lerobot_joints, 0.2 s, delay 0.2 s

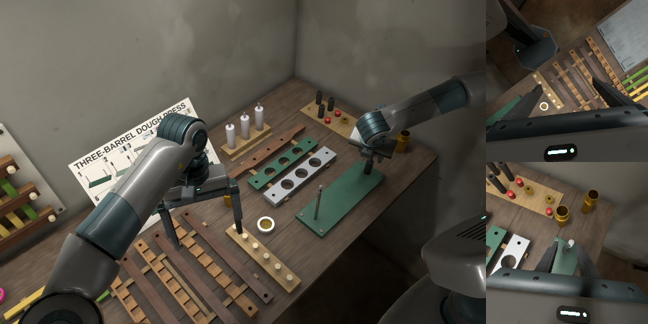R joints 119 52 -122 128 -101 94 138, 526 -384 102, 19 -44 -88, -92 -40 0, 46. L joints 128 43 -99 107 -51 106 -133, 465 241 311, -19 7 -98, 32 95 0, 128. Torso joints 584. Base. Camera 63 366 997, 58 -33 -75, -55 -83 -6
{"right_j1.pos": 119.2, "right_j2.pos": 52.3, "right_j3.pos": -121.8, "right_j4.pos": 127.7, "right_j5.pos": -100.6, "right_j6.pos": 94.4, "right_j7.pos": 138.0, "right_grip.pos": 36, "left_j1.pos": 127.9, "left_j2.pos": 43.2, "left_j3.pos": -99.1, "left_j4.pos": 106.8, "left_j5.pos": -50.6, "left_j6.pos": 106.5, "left_j7.pos": -133.3, "left_grip.pos": 100, "t1.pos": 584.0, "forward.pos": 0.0, "left.pos": 0.0, "turn_left.pos": 0.0}

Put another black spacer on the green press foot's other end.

{"right_j1.pos": 128.9, "right_j2.pos": 52.6, "right_j3.pos": -117.8, "right_j4.pos": 121.3, "right_j5.pos": -92.0, "right_j6.pos": 99.5, "right_j7.pos": 125.3, "right_grip.pos": 36, "left_j1.pos": 127.8, "left_j2.pos": 43.1, "left_j3.pos": -99.2, "left_j4.pos": 106.7, "left_j5.pos": -50.6, "left_j6.pos": 106.5, "left_j7.pos": -133.3, "left_grip.pos": 100, "t1.pos": 583.6, "forward.pos": 0.1, "left.pos": 0.0, "turn_left.pos": 0.0}
